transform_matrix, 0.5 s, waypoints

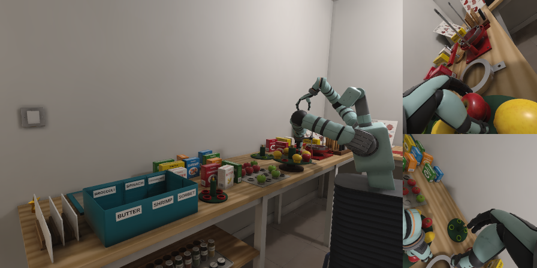R 452 -199 413, 0 0 -100, 100 0 0, 55, tips 13 5 104, 18 73 105, 3 73 105. L 459 -179 104, 0 0 -100, -26 96 0, 59, tips 13 -3 105, 18 -74 106, 3 -74 105. Base. Camera 103 1594 479, 56 -82 -15, -83 -56 1
right matrix: 0.000 1.000 -0.003 0.452 1.000 0.000 0.002 -0.199 0.002 -0.003 -1.000 0.413; gripper: 0.055; thumb: 0.013 0.005 0.104; index: 0.018 0.073 0.105; middle: 0.003 0.073 0.105
left matrix: -0.965 -0.263 0.005 0.459 -0.263 0.965 0.002 -0.179 -0.005 0.001 -1.000 0.104; gripper: 0.059; thumb: 0.013 -0.003 0.105; index: 0.018 -0.074 0.106; middle: 0.003 -0.074 0.105
base: 0.000 0.000 0.000

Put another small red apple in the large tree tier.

right matrix: 0.000 1.000 -0.003 0.453 1.000 0.000 0.000 -0.199 0.000 -0.003 -1.000 0.413; gripper: 0.056
left matrix: -0.963 -0.269 0.004 0.461 -0.269 0.963 0.003 -0.177 -0.005 0.002 -1.000 0.132; gripper: 0.063; thumb: 0.013 -0.001 0.105; index: 0.018 -0.077 0.106; middle: 0.003 -0.077 0.105
